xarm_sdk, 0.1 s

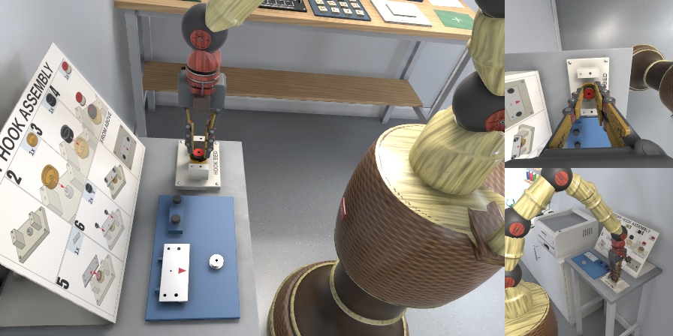R 579 5 63, 0 0 -100, -98 -18 0, 24. Camera 478 633 658, -3 -70 -71, -99 -9 13
arm.set_servo_cartesian([579.3, 5.5, 63.0, -179.9, 0.2, -79.8])
arm.set_gripper_position(153)

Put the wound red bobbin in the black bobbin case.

arm.set_servo_cartesian([579.1, 5.9, 62.7, -179.9, 0.2, -79.8])
arm.set_gripper_position(252)
